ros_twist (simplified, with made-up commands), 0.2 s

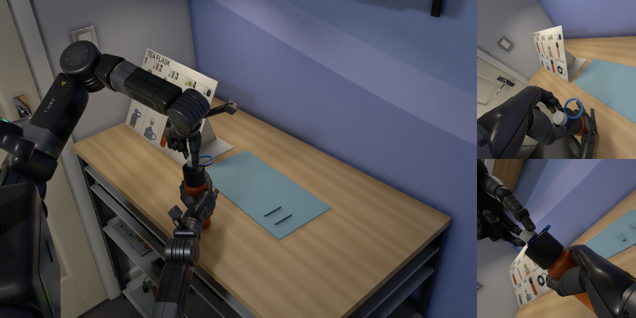R 414 334 116, -17 99 2, 98 16 12, 25, tips 25 39 122, 20 100 125, 3 59 122, -15 65 123, -31 111 98. L 428 298 222, -1 0 -100, 4 -100 0, 32, tips 15 -23 124, 24 -69 126, 6 -70 125, -10 -40 66, -21 -39 59. Base. Camera 277 -698 900, 22 79 -57, 95 -31 -6

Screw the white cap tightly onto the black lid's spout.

right_twist: {linear: {x: 0.000, y: 0.000, z: 0.000}, angular: {x: 0.00, y: 0.00, z: 0.00}}
right_gripper: {position: 0.010}
right_thumb: {thumb_x: 0.000, thumb_y: 0.000, thumb_z: 0.000}
right_index: {index_x: 0.000, index_y: 0.000, index_z: 0.000}
right_middle: {middle_x: 0.000, middle_y: 0.000, middle_z: 0.000}
right_ring: {ring_x: 0.000, ring_y: 0.000, ring_z: 0.000}
right_little: {little_x: 0.000, little_y: 0.000, little_z: 0.000}
left_twist: {linear: {x: 0.000, y: 0.000, z: 0.000}, angular: {x: 0.00, y: 0.01, z: -0.05}}
left_gripper: {position: 0.023}
left_thumb: {thumb_x: 0.000, thumb_y: -0.009, thumb_z: 0.000}
left_index: {index_x: 0.000, index_y: 0.017, index_z: -0.002}
left_middle: {middle_x: 0.000, middle_y: 0.012, middle_z: 0.000}
left_ring: {ring_x: 0.000, ring_y: 0.000, ring_z: 0.000}
left_little: {little_x: 0.000, little_y: 0.000, little_z: 0.000}
cmd_vel: {linear: {x: 0.000, y: 0.000}, angular: {z: 0.00}}
